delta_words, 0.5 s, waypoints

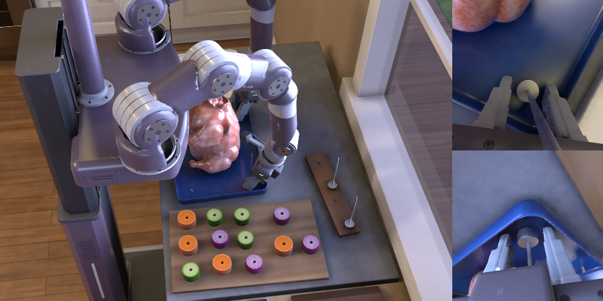R 74 1369 1069, -35 92 16, -40 1 -92, 40. L 31 1373 1339, -33 93 -17, -46 0 89, 40. Base. Camera 2195, 0 76 65, 100 0 0

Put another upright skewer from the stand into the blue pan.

R up 24 tipaway 0 open 1 L right 1 up 20 away 1 tipaway 0 B500500500
